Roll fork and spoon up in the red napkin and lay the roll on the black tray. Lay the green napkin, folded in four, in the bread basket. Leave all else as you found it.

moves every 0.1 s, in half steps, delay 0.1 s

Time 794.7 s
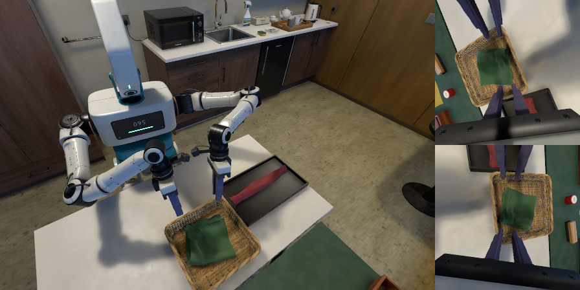C543 R466675350520596483532477408024e388647349 L504675369498597475468523592024e539616453

R475472501511502505500e476458486 L502472519511500505500
R488488501505500503500e486478493 L502488510505500503500
hold
R500500500502500501500
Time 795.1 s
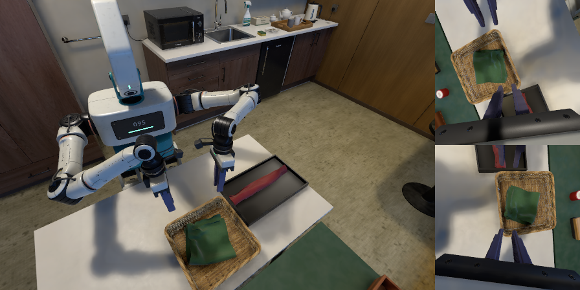C543 R462671351517598487532482407024e385641347 L505671371496598480468518593024e539615453

hold
hold
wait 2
L499500497
hold
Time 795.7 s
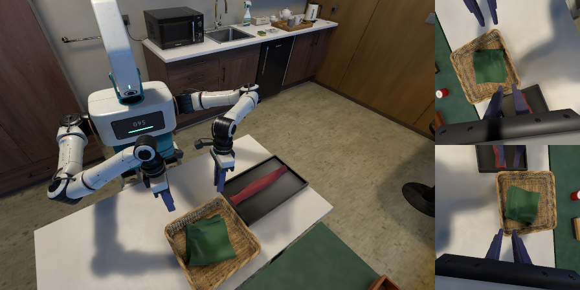C543 R462671350517598488532483407024e385641347 L505671371496598480468517593024e539615452

hold
hold
R507508490e496492498
R514516480498500499494e493482497
R526530464e493478497
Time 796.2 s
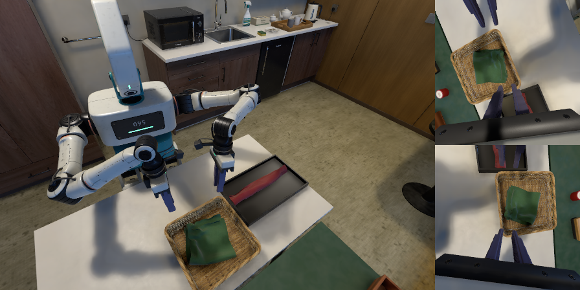C543 R463672350517598488532483407024e385640347 L505671371496598480468517593024e539615452

R536542448499500497490e500490500 L500502500
R542548438497500496500
R545552437497500496487
R547554438497500496500
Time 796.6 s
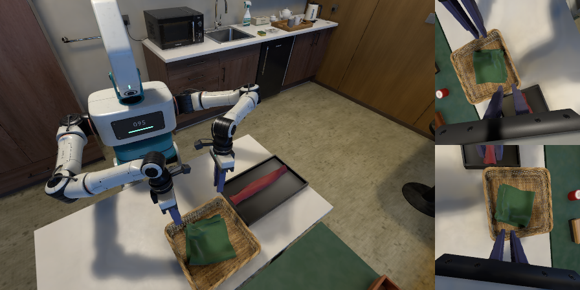C543 R470680339518597487532481407014e386638347 L505671371496598480468517593024e539615452

R545554437495500496500
R543554443
R536556451497500496500
R527556462
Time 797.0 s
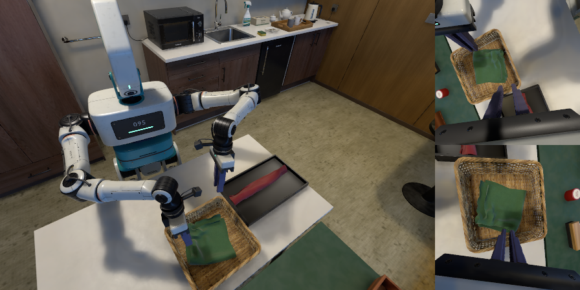C543 R481694324520597485531480407010e396642352 L505671371496598480468517593024e539615452

R520554472498500499503
R516550481
R510544487
R505536494
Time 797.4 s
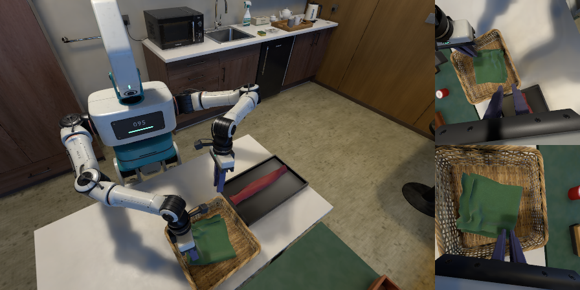C543 R485704319520597485531479407010e401645355 L505671371496598480468517593024e539615452

R503528499499500497503
R500522500499500497495
R498516499
R498498504500500500494
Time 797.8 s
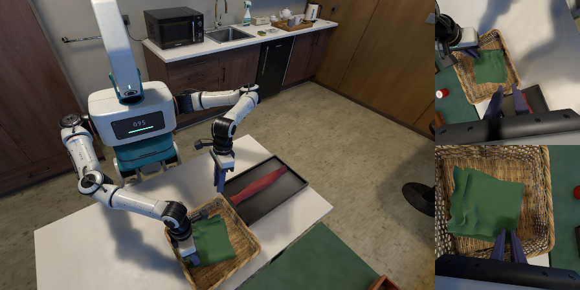C543 R485711318521596484531478407013e401649356 L505671371496598480468517593024e539615452

R497478505
R494454508500500500504
R490436513500500500506
R483428521
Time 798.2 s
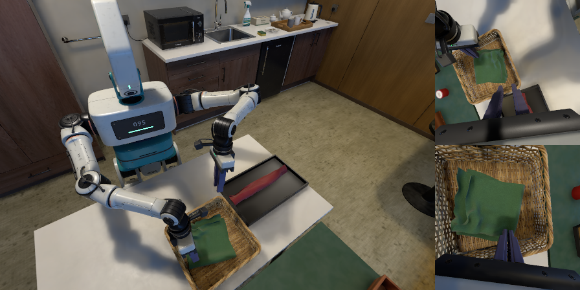C543 R484704320522596484531478408004e398645354 L505671371496598480468517593024e539615452

R475428530501500503511
R462432544503500504500
R449438556505500504510
R443440559
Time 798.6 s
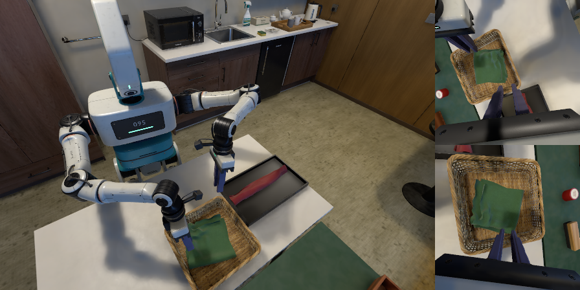C543 R479690326521597484531478407019e393641350 L505671371496598480468517593024e539615452

R442444561505500504509
R446446558
R450450554505500504500
R463464540
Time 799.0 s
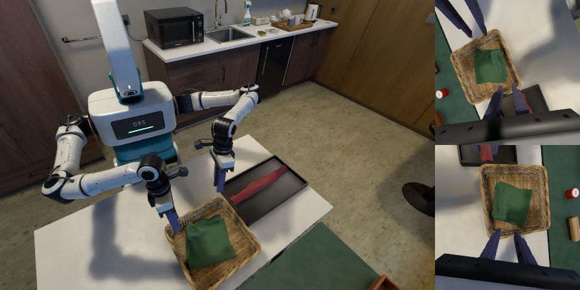C543 R465676341519597486531480407038e381636345 L505671371496598480468517593024e539615452

R480480524
R490492511e498488499
R496498503502500501503e500490500
R500500500
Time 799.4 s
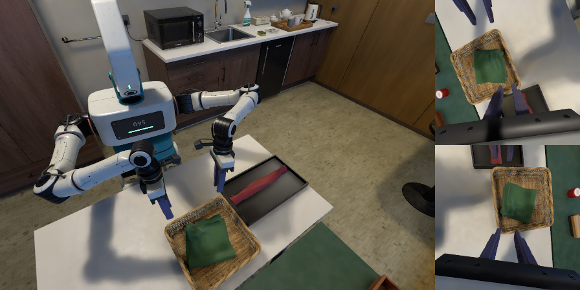C543 R461672345518598487531482407038e380634345 L505671371496598480468517593024e539615452

hold
hold
hold
hold
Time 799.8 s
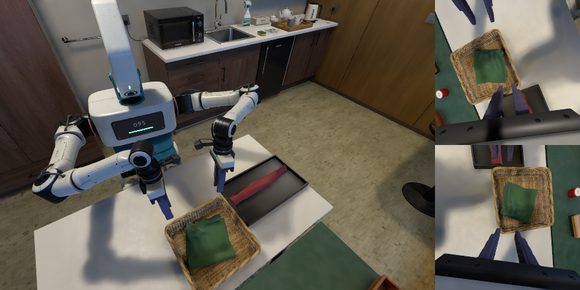C543 R461672345518598487531482407041e380634345 L505671371496598480468517593024e539615452

hold
hold
hold
hold
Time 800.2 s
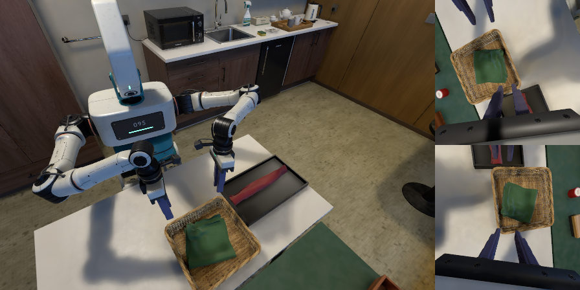C543 R461672345518598487531482407041e380634345 L505671371496598480468517593024e539615452

hold
hold
hold
hold
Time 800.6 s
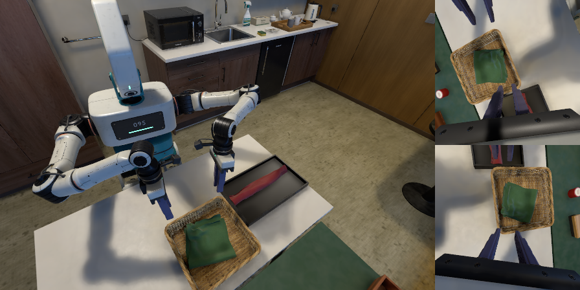C543 R461672345518598487531482407041e380634345 L505671371496598480468517593024e539615452

done
